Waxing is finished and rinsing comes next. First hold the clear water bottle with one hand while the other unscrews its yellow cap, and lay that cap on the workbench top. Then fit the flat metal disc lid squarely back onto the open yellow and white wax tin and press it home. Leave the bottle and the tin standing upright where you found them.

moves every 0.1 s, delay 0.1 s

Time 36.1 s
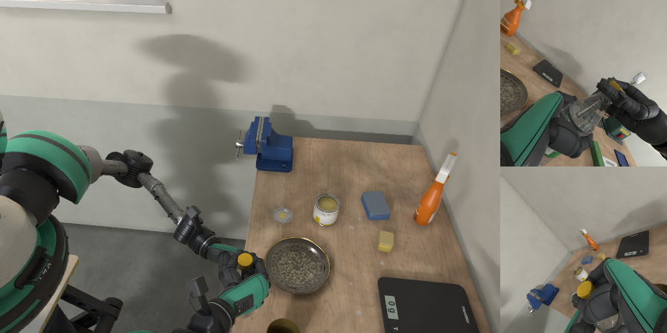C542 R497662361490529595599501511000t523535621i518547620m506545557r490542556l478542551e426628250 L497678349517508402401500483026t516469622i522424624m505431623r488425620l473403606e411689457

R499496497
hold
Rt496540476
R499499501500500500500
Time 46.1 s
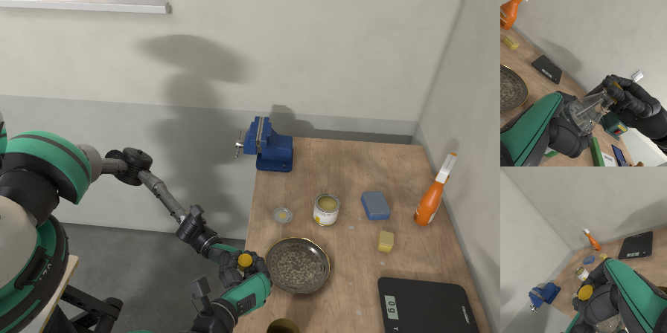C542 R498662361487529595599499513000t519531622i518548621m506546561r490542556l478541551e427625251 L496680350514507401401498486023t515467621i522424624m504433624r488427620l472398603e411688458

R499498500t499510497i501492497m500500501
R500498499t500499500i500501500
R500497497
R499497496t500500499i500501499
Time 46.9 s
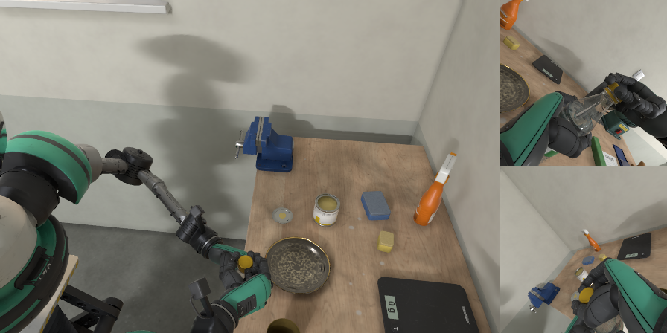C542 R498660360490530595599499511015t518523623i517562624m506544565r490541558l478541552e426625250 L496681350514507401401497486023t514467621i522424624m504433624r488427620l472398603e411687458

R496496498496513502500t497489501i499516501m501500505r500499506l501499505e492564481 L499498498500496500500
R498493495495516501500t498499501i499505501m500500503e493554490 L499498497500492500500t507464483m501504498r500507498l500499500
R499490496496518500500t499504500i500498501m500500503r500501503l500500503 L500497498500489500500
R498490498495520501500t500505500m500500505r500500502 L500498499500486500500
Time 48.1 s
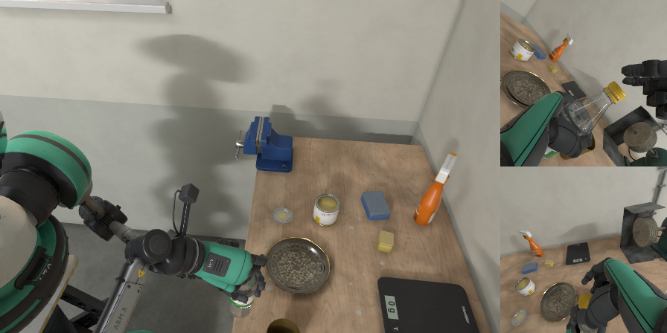C542 R498653358526577558587507452028t515517624i515576626m506543574r490541566l478539559e436630262 L500681351565507425425497434023t515467621i522424624m505433623r488428619l471396603e392713421

R499493503477508514500 L501498499501482499500e500504471
R500494504477509514500 L502499500501482499500m500503499r500506499l502501501e507502478
R501494504477509513500 L502497500500482500500e512500481
R500494503477509513500 L501497500500482500500e516499482
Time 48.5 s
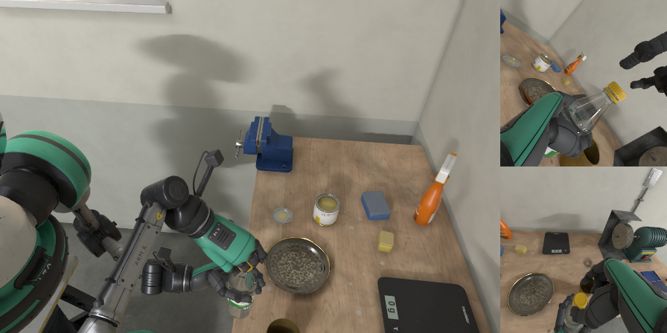C542 R498652357516593532581506441028t515517624i515576626m506543574r490541566l478539559e439622275 L502681352580507441441498420023t515467621i522424624m505433623r488428619l472397603e392714413

R500494503478508513500e500477552 L501498500500482500500t507464483l500499499e518498483
R499495502482507511500e496478545 L501499500501482500500e520497483
R500496502487505508500e495485535 L502498500501483500500e521495484
R500498501493503504500 L501498500501488500500i499521496m500504498l499501501
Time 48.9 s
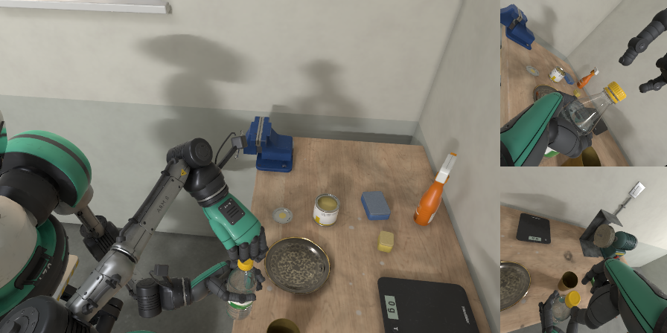C542 R498650357501600502573501432028t515517624i515576626m506543574r490541566l478539559e439612298 L503681353594507465465498406023t515467621i522424624m505433623r488428619l473397602e401713405

R500499500497501501500
hold
L499499500
hold
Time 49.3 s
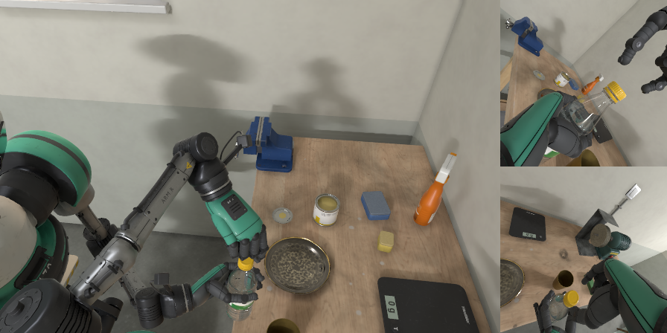C542 R498650357500600499573500431028t515517624i515576626m506543574r490541566l478539559e439611300 L503680353595506470470498405023t516467621i521425623m504434623r488428619l472398603e402713403

R499502500t500502500i500497500
R499507500t500507499i500492499m500500498r500500499l501500499e499499497
R499512499t500501500i500499500m499500500r500499500l501500500e499498497 Lt506464483i499519497m500503499r500505499l501499500
R499515499i500502500e499498497 L499499500500500501500
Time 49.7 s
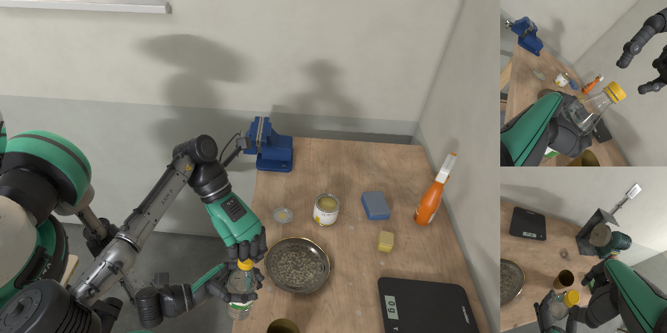C542 R498653357500600500573500431021t515521624i515571625m506543573r490540566l479539559e439611299 L503680353595507469470498405023t516467621i521425623m504434623r488428619l472397603e402713403

R498515500t500502500i500497500m500500501r500500501l500500501e500501497
R499512500t500504500 Ll500502501
R499507500
R500503500t500504500i500496500
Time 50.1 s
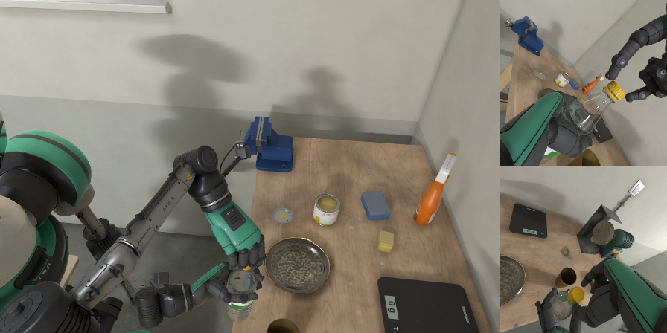C542 R498658357500600499573500431018t515523624i515569625m506543574r490540567l479539560e439612299 L503681354595507469470497405023t516467621i521425623m504434623r488429619l472399604e402713403

Rt500503500i500496500
Rt500503500
Rt500501500r500500499
Rt501508499i501492498m500500498r500500498l500500498
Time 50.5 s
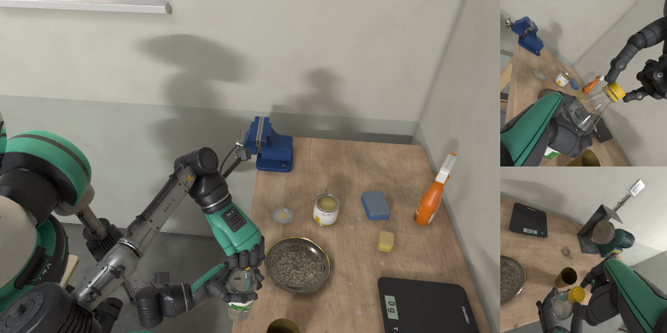C542 R498658357500600500573500431016t515524624i515567626m506543574r490540566l479539560e439612299 L503681354595507469470497405023t517467622i521425623m504434623r487429619l472399604e402713403

Rt501514497i502486496m500500497r500500497 Lt504464483r500504499l501500500
R499499500501498500500t501517496i502484495m500500497r500500497l501500497 L500498500500501500500
R500499500500484500500t501517495i502483495m500500497r500500497 L499499500500507500500
R500499500500466500500m500500497r500500497l501501498 L499500499500514501500t504464483m500502500l501498499
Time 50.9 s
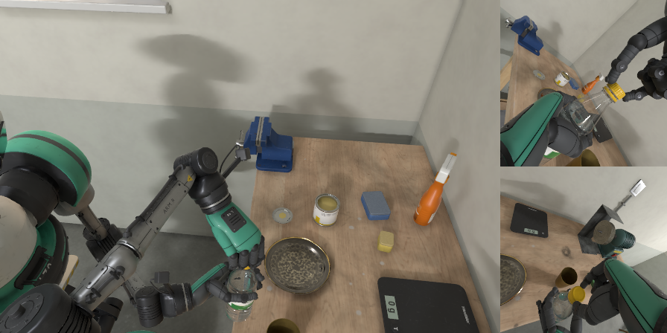C542 R498658357500600500577500437014t515526624i515566625m506544571r490540563l479539557e439612296 L503680353594506466466497406023t516467621i521424623m504434623r487429619l472398604e402713405

R499499500500455500500m500500497r500500497l500500498e496501456 L498500499501518501500e497500534
R499498499500452499500m500500497r500500497l500500498 L498499499501519501500
R499498500500451499500 L498500499501520500500m500503499l500498499
R500498500500451500500t501515496m500500497r500501497l500501498 L498500499500520501500
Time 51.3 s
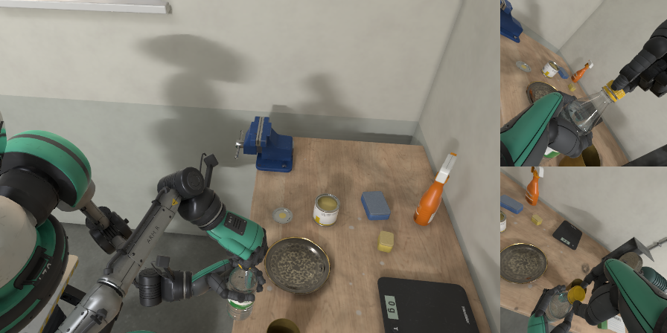C542 R498658357500600499600499496013t516527624i515567625m507544567r490540560l479540554e438614279 L502680352582507443443497418023t516466621i521424623m504433624r487428620l472397603e400712418

R500498501500452500500e496518468 L498500500501520501500e503491538
R499498500500452500500t500515496i503482494m500500497l500501498 L499500500501519501500m500504498l500503501
R499498500500452500500m500501498r499501498l500501498 L499500500501519501500e509485540
R499498500500452501500 L499500500500519501500
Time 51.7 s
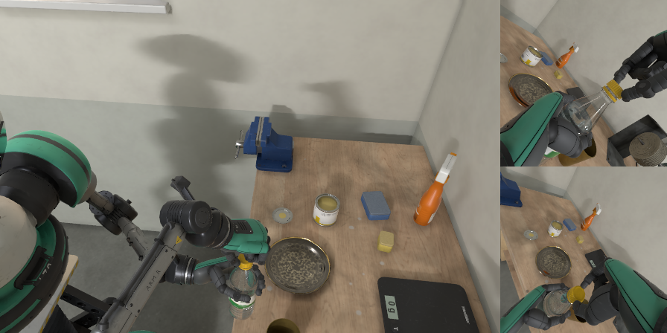C542 R498657357501600500586500551014t515527624i515567625m507544564r490541558l479541552e437620271 L501680351567506426426498433023t515466621i521425623m504433624r487427620l472398603e401710429

R499498500500451501500 L499501500501520501500r501507498l500508504
R499498501500451500500t502516496i503483495m500501499r500502499 L499501501501520501500l501517506e514474539
R499498501500451500500 L500500502501520501500
R498498501500451500500 L500500502501519502500l500509503
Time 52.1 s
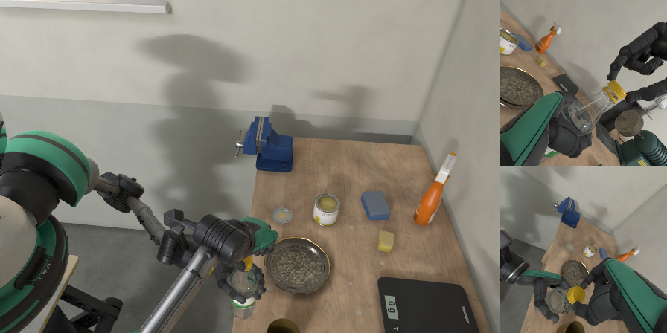C542 R498657357501600500528500596015t514526624i515566625m507545563r490543556l478541551e440631273 L499680350541506409409499459023t515467621i521425623m504433623r488428620l472409608e406699447

R497498500500451500500e512504538 L500500502501519502500
R497498500500452500500 L500500502501519502500
R498498500499456500500 L500500503500518502500r500506499l500504501
R498499500498461500500 L500499503500516502500
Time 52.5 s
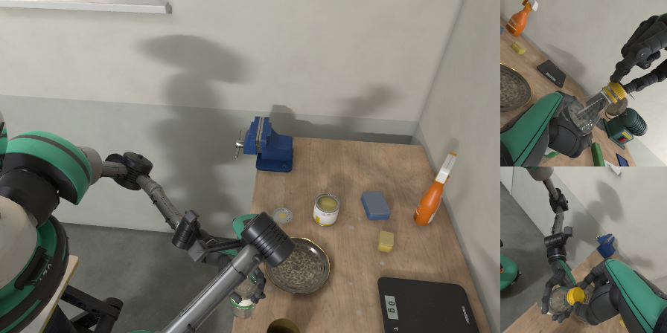C542 R498656357501600502471498596008t514530623i516560624m507545562r490543556l478541551e444633284 L497681349519507402402498481023t515467622i521425623m504434623r488428620l472408608e411690456

R498501500498467500500i501490497e496482556 L500498503500513501500
R498500499498480500500t501513496i501489497 L501497502501508501500
hold
R498501497498499500500i502489496 L500498500
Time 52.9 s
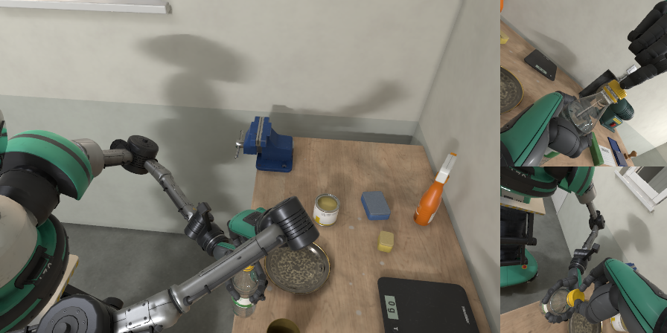C542 R498656358500600502438499578007t514530624i516559624m507545562r490543556l478541551e444627305 L496681350504507400400497496023t515467621i521425623m504434623r488428620l472409607e417678462

R499501498 L500498500501500500500
L501498500m501503500r500505499
hold
hold
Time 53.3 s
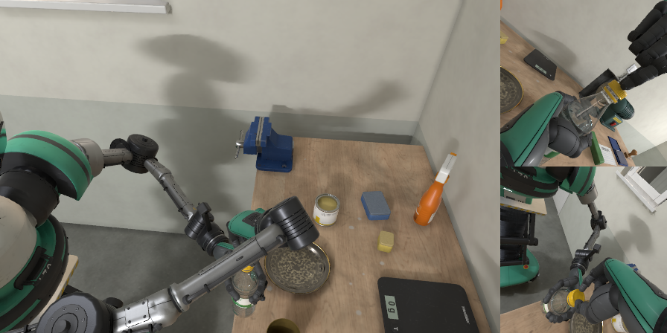C542 R498656357500600501438499578007t513530624i516559624m507545562r490543556l478541551e444627306 L496681350504507400400498496023t515467621i521425623m505433624r488428620l472409607e417678462

Rt503511497i501492497m500499501r500500501l500500501 Lt504471488i500514499m500501500r500504499l500502501
Rt502502499i500502500m500501504r500498504l501499503 Lt503478493i500510500m500498500r500503499l500501501
Rt502492500i499512501m500499509r500497508l501497505 Lt503482496i500507501m500497501l500501500
Rt502489501i499515502m500499510r500498505l500499504 Lt503484496i500506501m500496501r500502500l501501500
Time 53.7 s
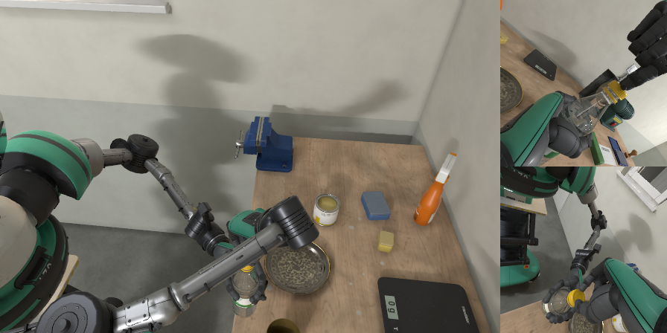C542 R498656357500600501438499578009t514529623i516561624m507545566r490541560l479540554e444627306 L497681350504507400400498496027t514469623i521423624m505432624r487428620l472407607e417678462

Rt502488501i499516501l500499503 Lt503484496i501506500m500500499l501500500
Rt500493501i499506501r500500502 Lt502485496i501507500r501501500l500501501
Rt500498500i500501500m499500502l500500502 Lt502486497i500507500m499501499
Rr500500502 Lt502487497l500502501
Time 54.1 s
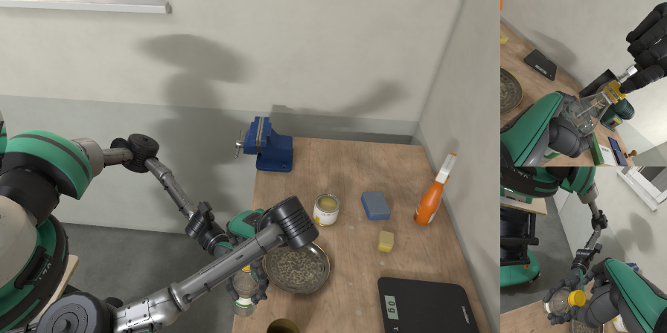C542 R498656357500600500438500579026t515518624i515575626m506544574r490540564l478539557e444627306 L497680350504507400400497496030t515471623i521421625m505431624r488427620l472406607e417678462

R500499499500508500500r500500502l501500502 L499499499501497500500m500499500r500501500l500501501
R500500500500521499500r500500502 L499499499501493500500i500507500
R500501499501530499500e501505444 L500499498501490500500t501487497i501506500m500499500l501501500
R499501498501537499500l500500501 L500499498501487500500l501494497e486528486
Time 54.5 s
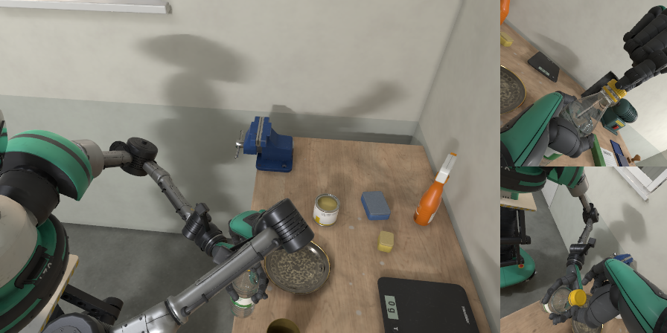C542 R498657357501600500453501588025t515519624i515575625m506544575r490540566l479539559e444628298 L497681350510507401401497490031t516471623i521421625m504430624r488427621l471404606e416681461

R499500498501546500500 L500499498500484499500t499487497l502495498e483533480
R499501500501554499500 L500500499500481499500i500505500r499500500
R499499501501557499500e482481455 L501498499500480499500r500501500l501495497
R498500500501558498500 L501499499500480500500t503486497l500493496
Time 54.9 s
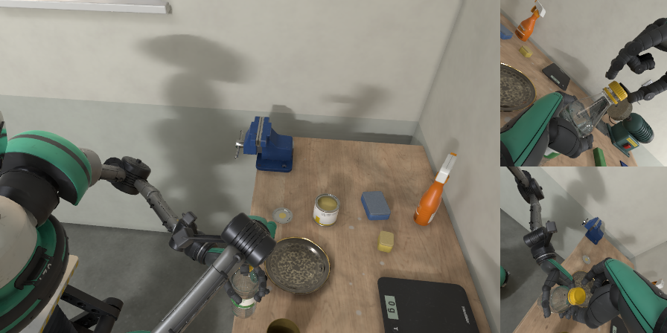C542 R498657357501600499525501597025t515519624i515575625m506544575r490540566l479539560e439626273 L499681350535507407406498465031t514471623i521420625m504430624r487425621l472398604e407696450

R499500500501557498500 L501498499500480500500t503487497l499498499
R499501501501556498500t500503500i500496500e485462499 L501499499501480500500
R500501501501557499500t500504500i500495500 L501498499501480500500
R500500501501553498500t500504500i500495500 L501498499500482500500
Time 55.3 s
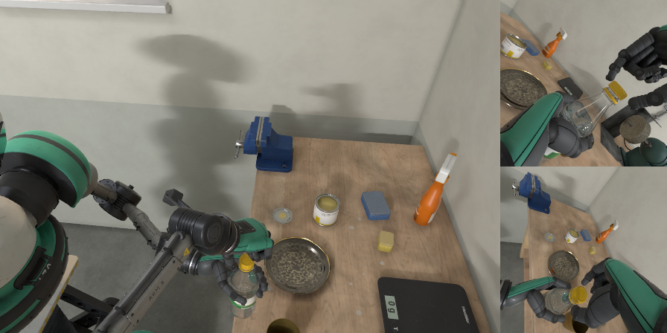C542 R497658357501600498586500552022t515521624i515572626m506544575r490540566l479539560e434612271 L500681351559508420420498441031t514471623i521420625m504430624r488425621l471396602e401708435

R500499501501534498500t500504500i500495500 L500498499500488500500
R500499500t500503500i500495500
Rt500503500i500494500
R500499500499500500500t500499500i500498499
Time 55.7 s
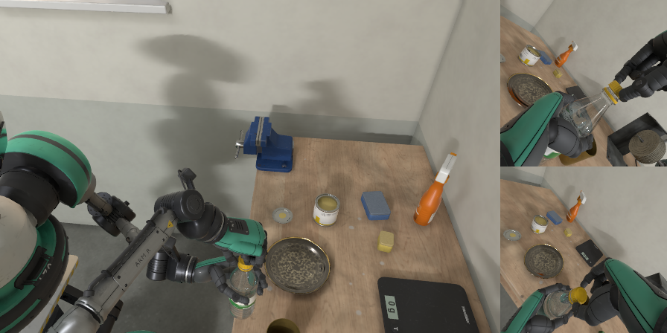C542 R498658357502600499597498524017t515524624i515568626m506544575r490540566l479539560e433607275 L501680351567507426426498432031t514471623i521420625m504430624r488425621l471396602e399711428

Rt500507499i501492498m500500499r500500499l500500499
Rt501515496i502485495m501500497r500500497l500500497 Lt504487497
Rt501521494i502481494l501500497
R499500499500489500500t503530490i504472489m500500497r500500497 L499499499500504500500t505477493i500512499m500502499r500503499l501501501
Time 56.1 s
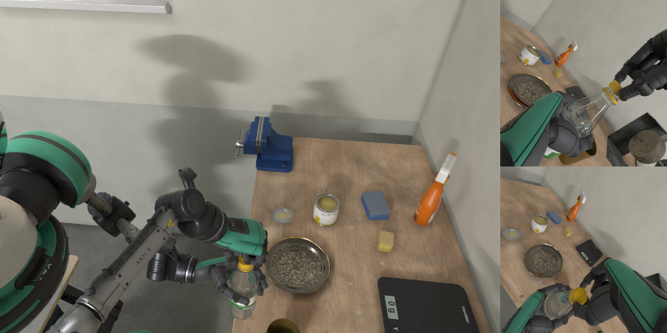C542 R498658357502600498597499524015t515525624i515566625m507544572r490540564l479539557e433607276 L501680351567507426426498433031t515471623i521420625m504430624r488425621l471396602e399711428

R499500499500471500500t503531488i505470487m500500497r500500497l501501498e500513482 L499499499500509500500t505474491i500513499m500503499r500504499e506491520
R500500499500457500500t504532488i506468487m500500497l501500498 L499499500500513501500t505473491i500515499m500505499
R500498499500452500500i505468486m500500497r500500497l500500498 L499499501500514501500t504475492i500513499l500502501
R500499499500451501500m500500497r500500497l500500498 L499500501500515501500t504476492
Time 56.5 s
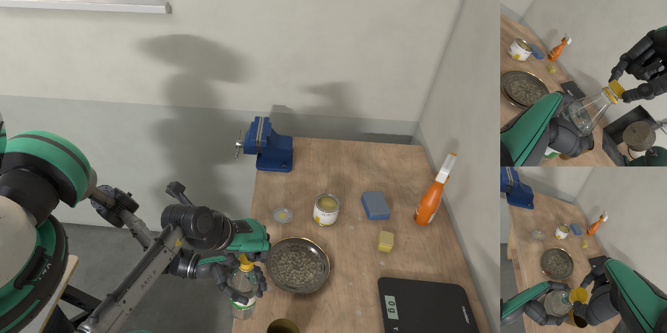C542 R497658357502600499579499561013t515527624i515566625m507544569r490540561l479540555e433612270 L500680350557507418418498442027t515469623i521422625m504432623r488426621l472398603e401708434

R500499499500451501500m500500497l500500498 L499499501500515500500
R499499500500463500500m500500497r500501497l500501498e511522507 L499498501500511500500m500502499l500501501
R499498500501481500500
R499497500m500500497l500501498
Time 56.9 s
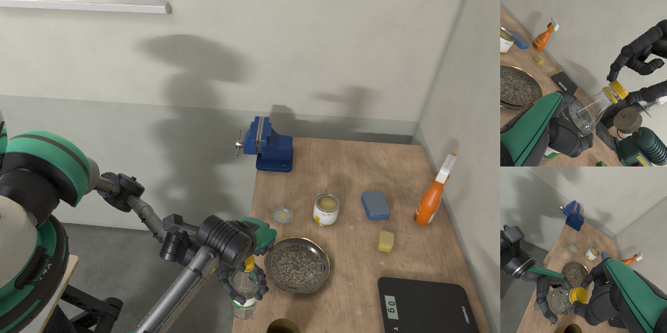C542 R498657357503600500533499594014t515526624i515566625m507544565r490541557l479540552e438624270 L500681350543507410410498457027t516469623i521422624m504432623r488426620l472400604e405701445

Ll499498499
Rm500501498r499501499l500501499
hold
hold
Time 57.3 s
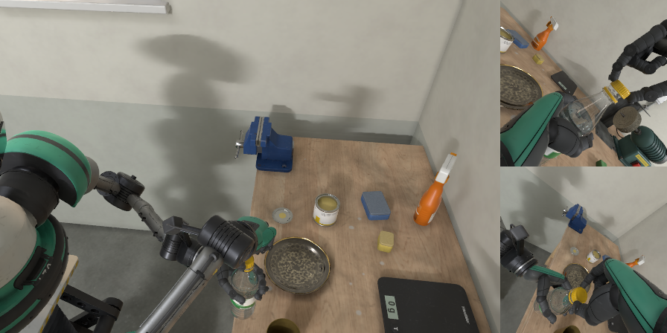C542 R498657357502600501533499595014t515526624i515566625m507545563r490542556l478541551e438624270 L499680350543507410410498457027t516469623i521422624m504432623r488426620l471398603e405701445

R499493500r500502499
R499485500 L500498502501500500500l500499499
R499476500 L503495509501498500500e502494507
R499473501 L509491520501496500500t503476492m501503499r500504499l501500500e502492510
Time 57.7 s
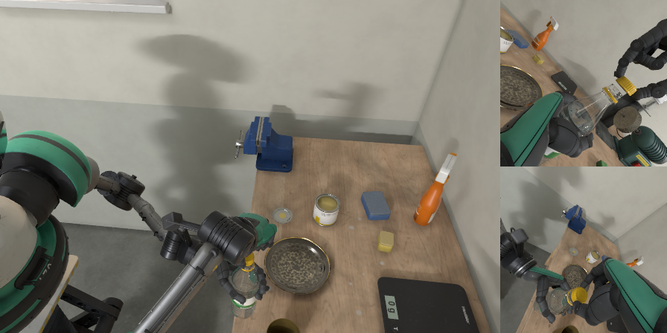C542 R498652357502600501533499595014t515526624i515566625m507545563r490543556l478542551e438623271 L500680351543507410410498456027t516469623i521422624m504432623r488426620l471397603e405701446

R499477500 L516486533501493500500e502490514
R499485501 L521482542500490499500e502488516
L524479547500489499500e503486517
R500501500 L525479548501489499500e503485516
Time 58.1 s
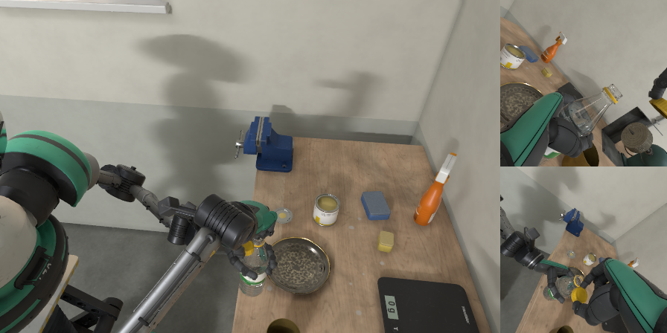C542 R498645357502600501533499595014t515526624i515566625m507545563r490543556l478542551e438620273 L507675364552507415415498448027t515469623i521422624m505432623r488426620l472397603e405698450

R501516499499499500500 L525480548501489499500e504486514
R503530499499498500500 L525481548501488499500e504487512
R504544500500497501500 L525485549500488500500e503489510
R505552500500496501500 L526488549500488500500e503491508
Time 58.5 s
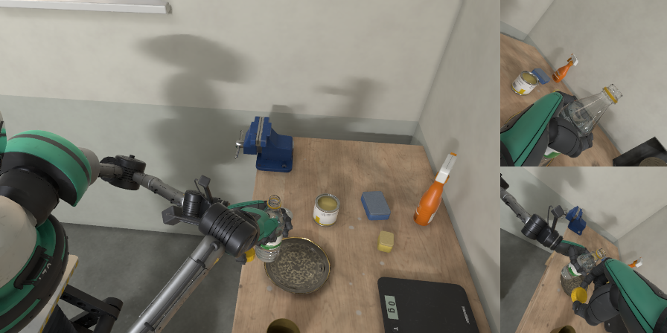C542 R499656357502600500530499595014t515526624i515566625m507545563r490543556l478542551e439624272 L519667386566506425425500434027t515469623i521422624m505432623r488426620l472397603e406691457

R505557500500496501500 L526492550501488499500e503493506
R505557500500496501500 L526494550501487499500e503495504
R504556500500497501500 L525496550501487499500e504496502
R503555500500497500500 L525497549500488499500t504477493i499512499m500503499r500503500e505497500
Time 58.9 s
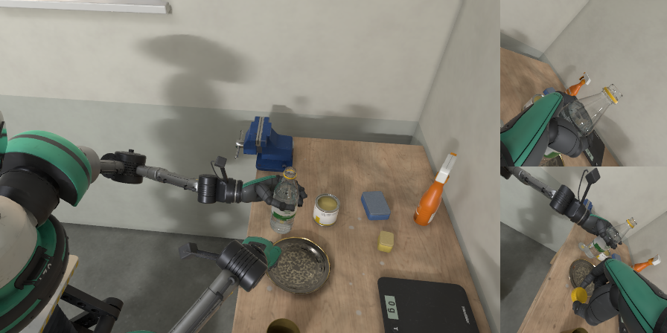C542 R500676357500600500526500597014t515526624i515566625m507545563r490543556l478542551e440633272 L528665404576506436436500424027t515469623i521422624m505432623r488426620l472397603e407689459

R502554499 L525499549500488499500e507498498
R502551499 L526498550501488499500e510498497
R501550499 L526498549501487500500e512498496
R500548500 L525498549501487500500e514498494
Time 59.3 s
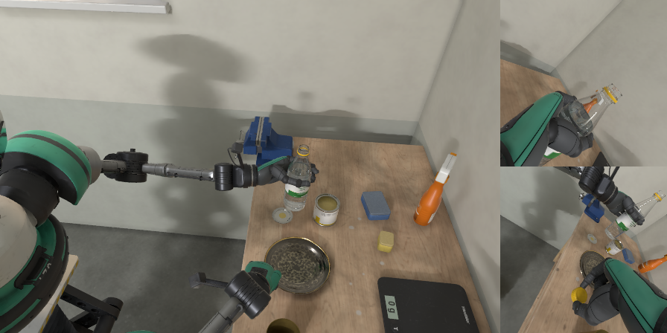C542 R502697357500600500524500597014t515526624i515566625m507545563r490543556l478542551e441643272 L539664425586505449449501414027t516469623i521422624m505432623r488426621l472397603e410688458

R499543500 L525498549500487500500e516498493
R499535499 L525498550501488499500e518497491
R499524499 L526498549501488499500e521496490
R500514499 L526497549501488500500e523494488
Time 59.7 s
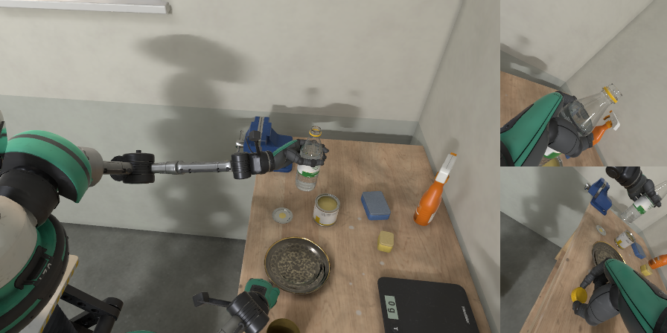C542 R501714357500600500524500597014t515526624i515566625m507545563r490543556l478542551e441651274 L550664446593504464464502407027t516469623i521422624m505432623r488426621l472397603e416687455

L526498548500487500500e526493486
R499502500 L525500548500487499500e528492483
R499499500 L524508544501488499500e528493480
L521516539501489500500
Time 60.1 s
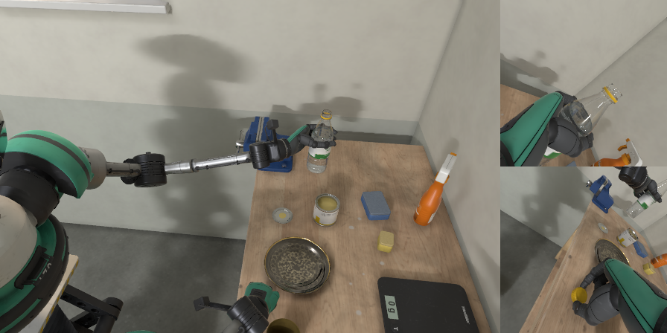C542 R501717357500600500524500597014t515526624i515566625m507545563r490543556l478542551e441653274 L563665468598502482482502402027t516469623i521422624m505432623r488426621l472397603e429684448

L514527526500492500500e521500474
L508534515t503476492l500499499e515506470
L503539505e510511469
L501536500e509510470
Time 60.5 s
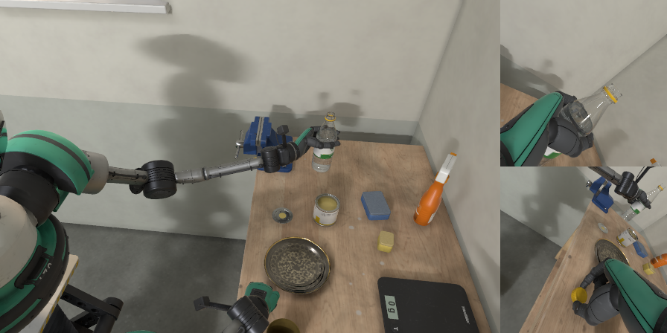C542 R502716357500600500524500597014t515526624i515566625m507545563r490543556l478542551e441653274 L567676477599502488488502401027t516469623i521422624m505432623r488427621l472398603e434684440

L500529497t503477493l499500500e507507474
R500499500499500500500 L500520497500500501500e506503480
L500511498
L499507499
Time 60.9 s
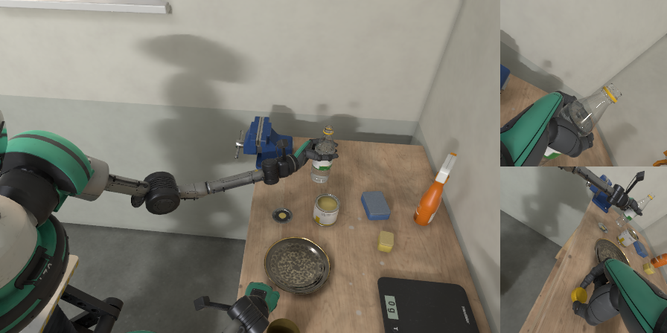C542 R502716357500600499524501597014t515526624i515566625m507545563r490543556l478542551e441653274 L567688477599502488488502401027t516469623i520422624m505433623r488427621l472399604e438688429

hold
Lt502477493l501499499
hold
hold
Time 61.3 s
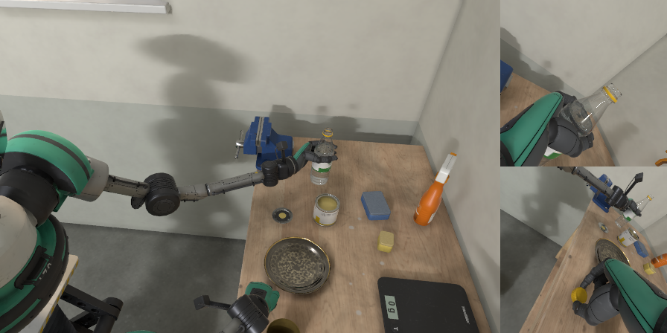C542 R502716357500600499524501597014t515526624i515566625m507545563r490543556l478542551e441653275 L567688477599502489489502401027t516470623i520422624m505433623r488427621l472399604e438688429

hold
R499499499
hold
Rt503532487
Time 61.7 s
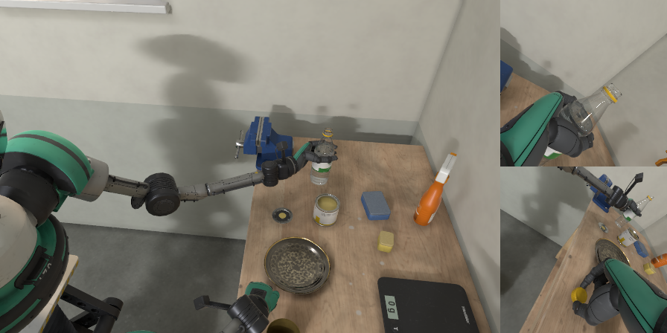C542 R501716357500600499524501597014t515526624i515566625m507545563r490543556l478542551e441653274 L567688477599502489489502401027t516470623i520422624m505433623r488427621l473400604e438688429

hold
hold
R500500499 Lt501476492i501511499l500497499
R500503499
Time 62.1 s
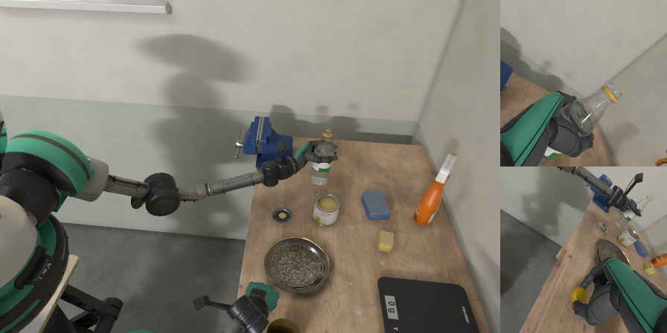C542 R501716357500600499524501597014t515527624i515566625m507545563r490543556l478542551e441653274 L567688477599502489489502401027t516470623i520422624m505433623r488427621l473400604e438688429

R499505500 Ll500496498
R499506500 Lm499505498l499500500
R499505500
R499499500 L499499500
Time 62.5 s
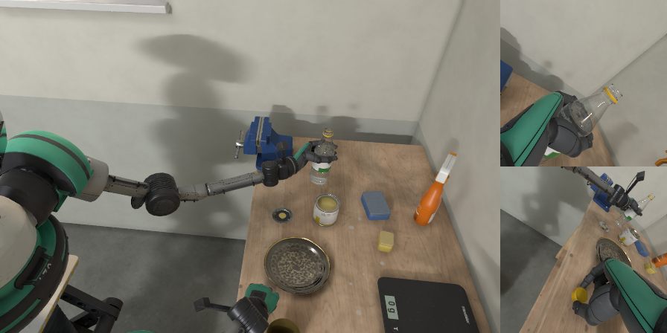C542 R502718357500600499524500597014t515527624i515566625m507545563r490543556l478542551e441654274 L567688477599502489489502401027t515469623i521423624m504433623r488426621l472397603e438688429

Lm500504498l500501501
hold
hold
Ll500498499
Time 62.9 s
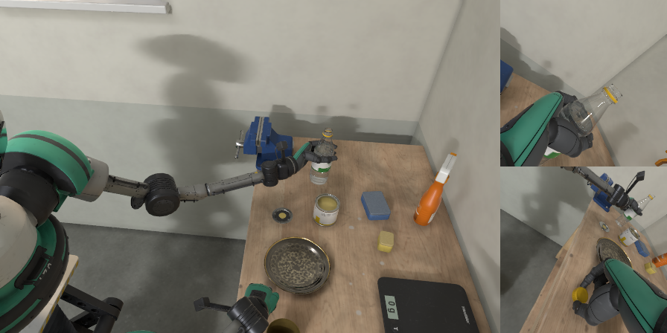C542 R501718357500600499524501597014t515527624i515566625m507545563r490543556l478542551e441654274 L567688477599502489489502401027t515469623i521423624m504433623r488426621l472399604e437688429

L500499500
hold
R500500499
R500502499t502528489i505471488 L500501500
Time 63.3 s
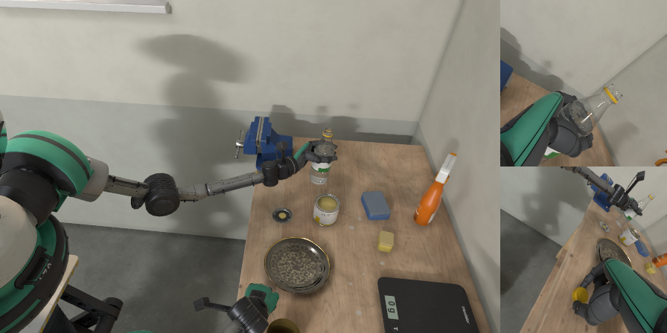C542 R501718357500600499524501597014t515527624i515566625m507545563r490543556l478542551e441654274 L567688477599502489489502401027t515469623i521423624m504433623r488426621l472397603e437688429

Rt501513496i502486496
Rt500499500i500501500
hold
R500501500t500499500i500502500 Lt503477493l501499499
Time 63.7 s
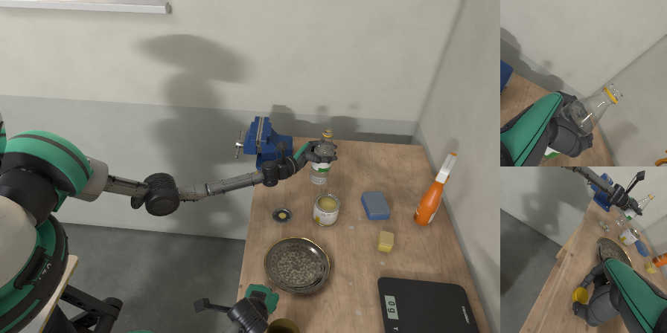C542 R501718357500600499524501597016t515525624i515567625m507545563r490543556l478542551e441654275 L567688477599502489489502401027t515469623i521423624m504433623r488426621l472397603e438688429

Rt500499500i500502500 L500501500
Rt500497500i500504500
Rt500492500i500509500m500499505r500498504l500499504 Ll499500500
Rt500494500i500510500m500499506r500499503l500499503
